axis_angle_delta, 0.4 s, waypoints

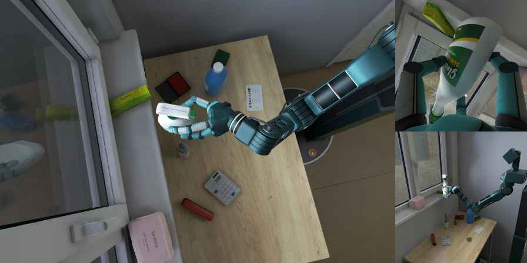R 714 108 518, 94 -10 -32, 11 99 0, 79, tips 0 -40 152, 48 28 157, -42 24 157. Camera 698 298 1392, -3 -18 -98, -99 15 1

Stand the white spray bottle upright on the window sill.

position: 0.2 0.0 0.7; rotation: 0.03 -0.98 0.18 0.6; gripper: 6.5; thumb: 0.0 2.2 -0.7; index: -1.2 -0.7 -0.1; middle: 1.1 -0.6 -0.1
